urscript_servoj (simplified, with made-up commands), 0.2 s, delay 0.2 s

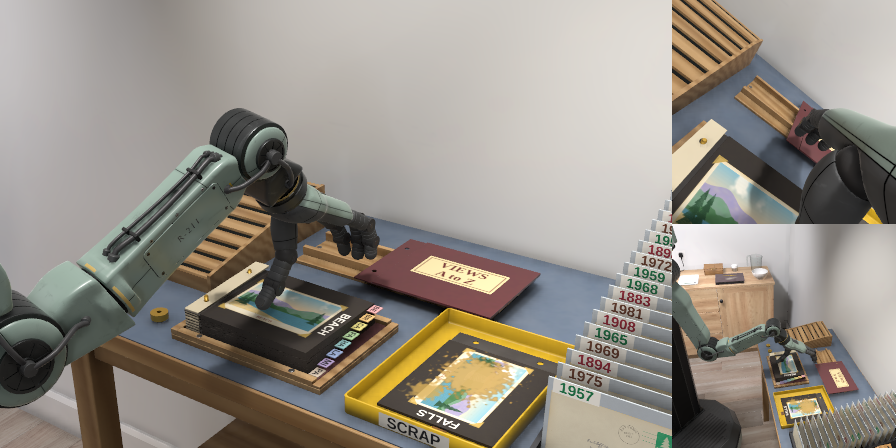R joints -32 14 106 7 -84 -12, 541 331 63, 1 -3 -100, 71 70 -1, 115, tips 20 -38 130, 28 150 131, 5 150 132, -16 151 128. Torso joints 625. Base. Camera 394 -822 666, 14 90 -41, 99 -17 -2
servoj([-0.5522, 0.2528, 1.8458, 0.1138, -1.4742, -0.2141])
rq_move(0)
set_thumb([0.020, -0.038, 0.130])
set_index([0.028, 0.150, 0.131])
set_middle([0.005, 0.150, 0.132])
set_ring([-0.016, 0.151, 0.128])
set_torso([0.625])
set_base([0.000, 0.000, 0.0000])

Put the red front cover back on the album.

servoj([-0.4949, 0.4631, 1.5112, 0.1728, -1.3498, -0.2747])
set_thumb([0.019, -0.038, 0.130])
set_index([0.027, 0.150, 0.131])
set_ring([-0.016, 0.151, 0.127])
set_base([0.000, 0.000, 0.0004])
